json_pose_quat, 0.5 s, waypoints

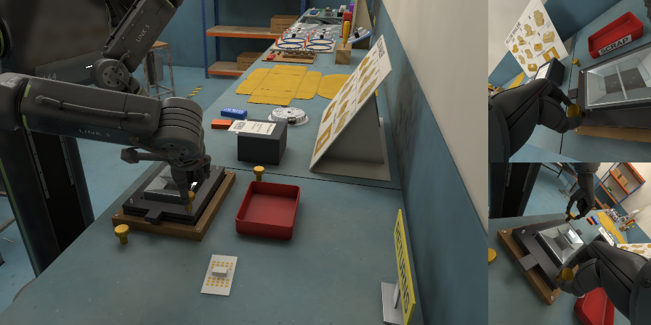R 542 -127 83, 0 1 -100, -50 86 0, 11, tips 12 23 104, 12 55 105, 6 37 53, -9 35 47, -18 35 43. L 382 10 83, 0 0 -100, -69 -72 0, 11, tips 15 -23 104, 13 -55 106, 6 -38 53, -9 -36 47, -19 -36 42. Base. Camera 929 -600 473, -43 77 -47, 87 49 -1
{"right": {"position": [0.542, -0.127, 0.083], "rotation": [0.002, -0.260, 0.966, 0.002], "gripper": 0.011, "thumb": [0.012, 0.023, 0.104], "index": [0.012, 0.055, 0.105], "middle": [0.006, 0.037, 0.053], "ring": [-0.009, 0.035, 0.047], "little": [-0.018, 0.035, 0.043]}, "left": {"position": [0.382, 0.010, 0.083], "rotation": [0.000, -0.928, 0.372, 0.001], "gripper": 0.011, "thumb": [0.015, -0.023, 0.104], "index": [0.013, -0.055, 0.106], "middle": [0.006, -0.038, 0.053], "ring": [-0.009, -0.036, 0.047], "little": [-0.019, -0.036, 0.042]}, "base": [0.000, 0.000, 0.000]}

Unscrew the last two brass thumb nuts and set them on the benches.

{"right": {"position": [0.541, -0.125, 0.083], "gripper": 0.000, "thumb": [0.012, 0.035, 0.101], "index": [0.015, 0.041, 0.101]}, "left": {"rotation": [-0.001, -0.928, 0.372, 0.001], "gripper": 0.000, "thumb": [0.014, -0.037, 0.100], "index": [0.015, -0.039, 0.101], "middle": [0.006, -0.038, 0.052], "little": [-0.018, -0.036, 0.042]}}
